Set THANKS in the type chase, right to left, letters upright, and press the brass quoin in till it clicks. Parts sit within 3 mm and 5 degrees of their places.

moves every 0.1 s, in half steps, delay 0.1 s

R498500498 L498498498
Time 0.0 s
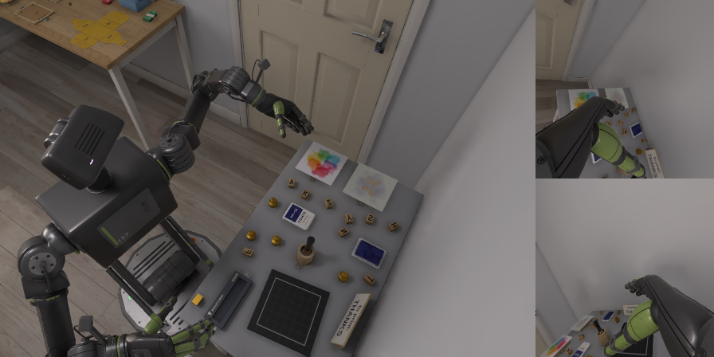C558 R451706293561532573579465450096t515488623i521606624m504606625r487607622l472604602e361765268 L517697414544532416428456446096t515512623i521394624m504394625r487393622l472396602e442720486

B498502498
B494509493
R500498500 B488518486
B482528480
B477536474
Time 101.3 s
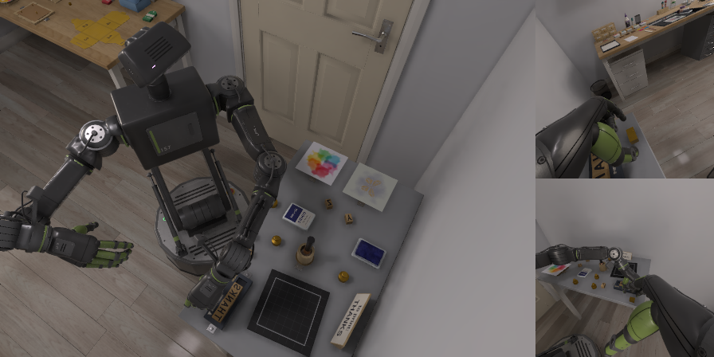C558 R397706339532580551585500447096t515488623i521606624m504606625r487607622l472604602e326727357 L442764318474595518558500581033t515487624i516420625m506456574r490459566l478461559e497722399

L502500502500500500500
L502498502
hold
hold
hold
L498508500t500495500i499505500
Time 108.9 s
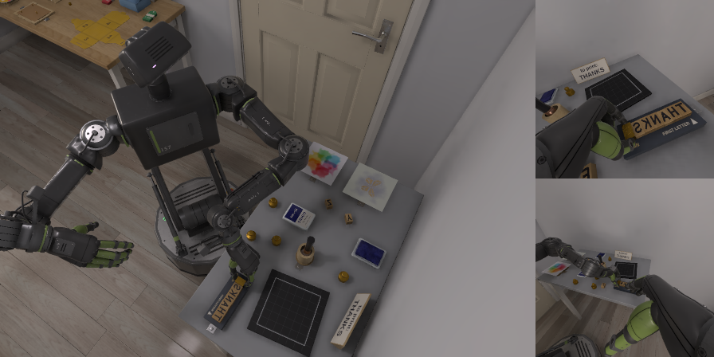C558 R397706339532580551585500447096t515488623i521606624m504606625r487607622l472604602e326727357 L473771330483594472415500553013t515472624i516432625m506455563r490457556l478458551e516716410

hold
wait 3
L502498502t501494499i501507499
L502500502t500499500i500501500
Lt500502500i500498500
Lt500504500i500496500
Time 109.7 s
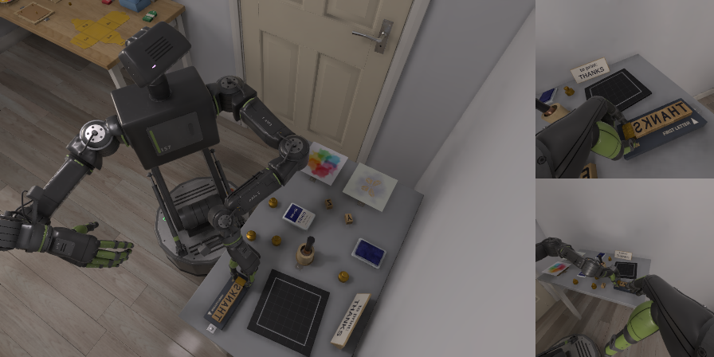C558 R397706339532580551585500447096t515488623i521606624m504606625r487607622l472604602e326727357 L473771330483594472415500553014t516473625i516432626m506455563r490457556l478458551e516717410

L500494502t500508500i500494500m500501502r500501502l500501501
L500490502i500494500m500501506r500500504l500502504
L502484502t500504500i500498500m500502507r500501503l501503504
L499480504m500501507r500502506l501501505
L494480507m500500505r500502505
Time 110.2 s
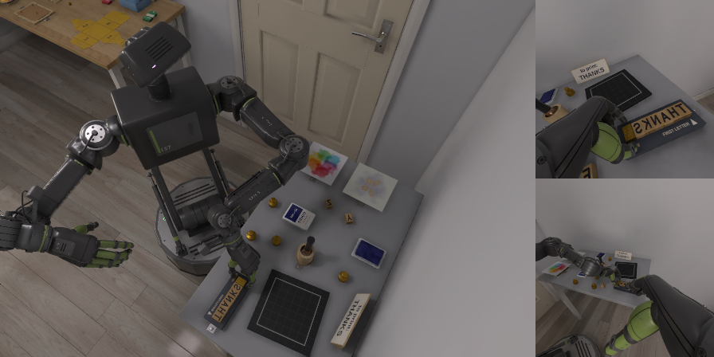C558 R397706339532580551585500447096t515488623i521606624m504606625r487607622l472604602e326727357 L473770330483594472415500553024t515480625i515425626m506457568r490458559l478460554e516716410

L490482510m500499504r500501505l500500503
L485488513r500500502l500501502e497490495
L481494514r500500502l500500502e491492494
L483502513
L490508510
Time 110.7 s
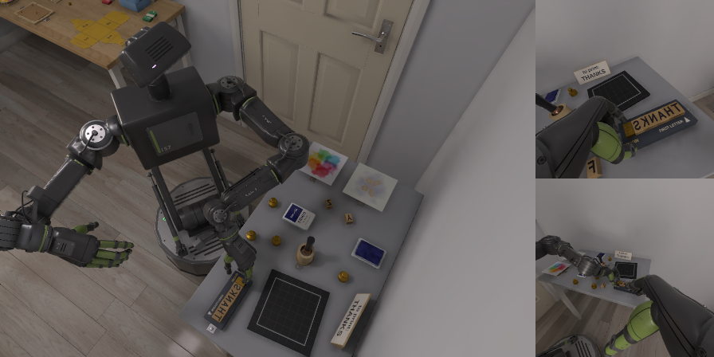C558 R397706339532580551585500447096t515488623i521606624m504606625r487607622l472604602e326727357 L470766332483594472415500553024t515480625i515426626m506456574r490460565l478461558e515714410

L496514507
L499518504
L502516502
L500516502
L500518502i499500500
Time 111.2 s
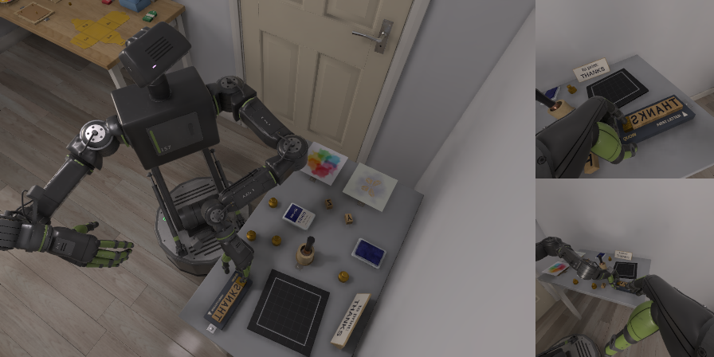C558 R397705339532580551585500447096t515488623i521606624m504606625r487607622l472604602e327727357 L469769333483594471415501553024t515480625i516427625m506456574r490460566l478461559e515715409

Li499499500
L500518502
L499518504
Li499498501
hold
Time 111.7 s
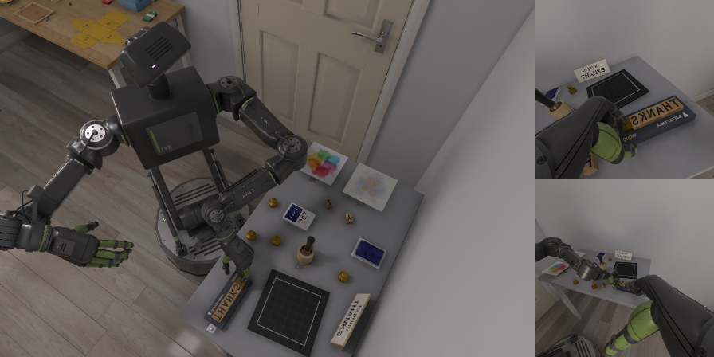C558 R397706339532580551585500447096t515488623i521606624m504606625r487607622l472604602e327727357 L469769333484594470415502553023t515480625i515427625m506456574r490460566l478461559e515716409

hold
L499524504
L499530504
L497534503i499498501
L497538503
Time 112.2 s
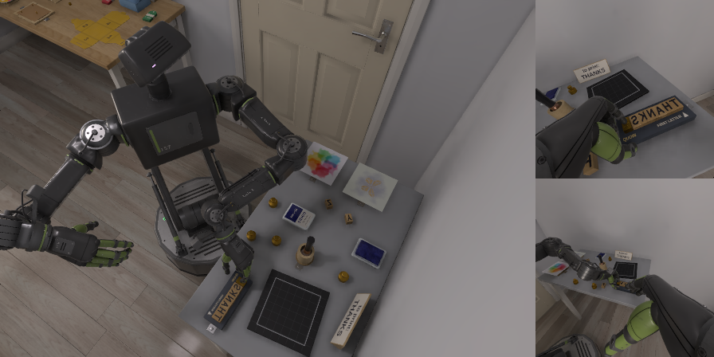C558 R397705339532580551585500447096t515488623i521606624m504606625r487607622l472604602e327727357 L469769333484594469415503553023t515480625i515427625m506456574r490460566l478461559e515716409

Li499497502
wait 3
Li499495501
hold
hold
L500504502505500503500t500510499i499483500e500496500
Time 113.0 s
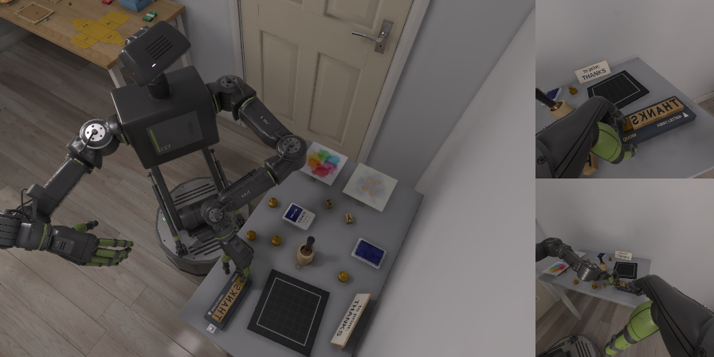C558 R397705340532580551585500447096t515488623i521606624m504606625r487607622l472604602e326727357 L469769333485594468415504553023t515480625i515428625m506456574r490460566l478461559e514716409

L502468502502500502500t500511500i499479500e504476501
L504434501498500502500i499480499e507464506
L503414507i500498499e503454505
L501412513i501505500
L499414514500500500500i501507500
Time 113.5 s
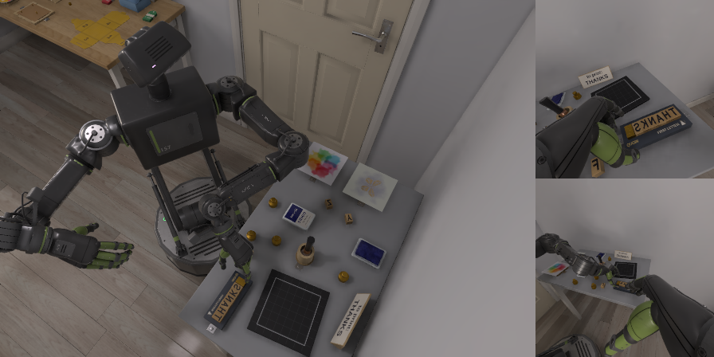C558 R397706338532580551585500447096t515488623i521606624m504606625r487607622l472604602e326727357 L469758333485594468415504553044t515491625i514407625m506456574r490460566l478461559e515709410

L501424516
L502440521
L502456529
L501470535e511478515
L501484543
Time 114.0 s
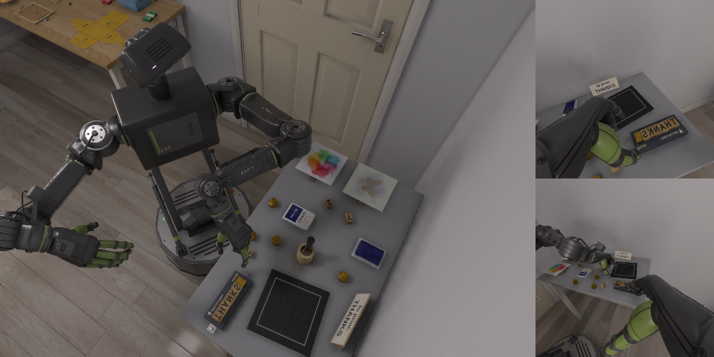C558 R397706339532580551585500447096t515488623i521606624m504606625r487607622l472604602e327727357 L469740338485594468415504553041t515492625i515414625m506456574r490460566l478461559e517701412

L500494549
L500504547
L502510539
L501512525
L501512513
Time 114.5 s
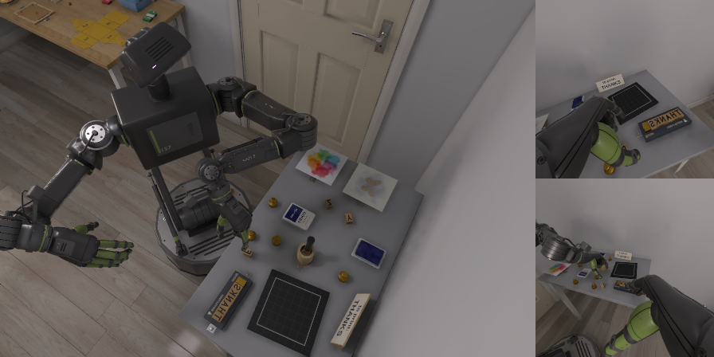C558 R397706339532580551585500447096t515488623i521606624m504606625r487607622l472604602e327727357 L469740349485594468415504553041t515492625i515414625m506456574r490460566l478461559e521699417

L501508506
hold
hold
hold
hold
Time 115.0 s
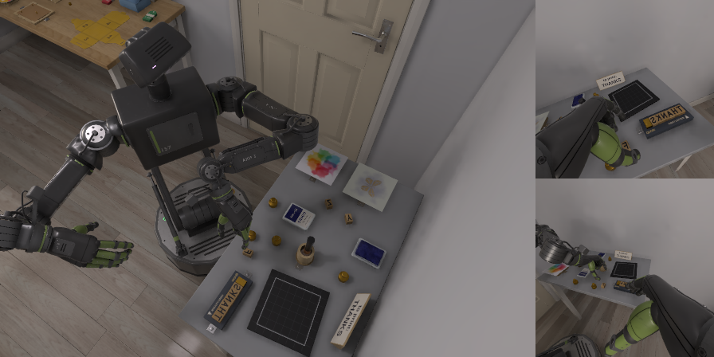C558 R397706339532580551585500447096t515488623i521606624m504606625r487607622l472604602e327727357 L469742351485594469415504553041t515492625i515414625m506456574r490460566l478461559e522700417

hold
hold
hold
hold
hold
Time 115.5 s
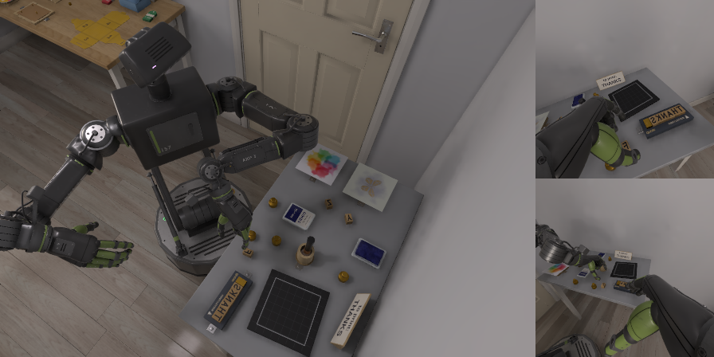C558 R397706339532580551585500447096t515488623i521606624m504606625r487607622l472604602e326727357 L469742351485594469415504552041t515492625i515414625m506456574r490460566l478461559e522700417

done
